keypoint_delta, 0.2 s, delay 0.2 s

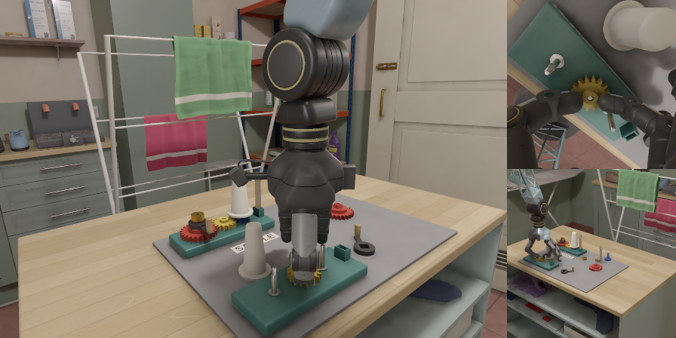R 67 257 405, 1 100 0, 16 0 99, 17, tips 0 -22 158, 30 100 174, 0 18 160, -30 100 174. Camera 1163, -1 26 97, 100 3 0

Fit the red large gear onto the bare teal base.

R504468509493501468506500530t500484502i500524484m500518502r500524484
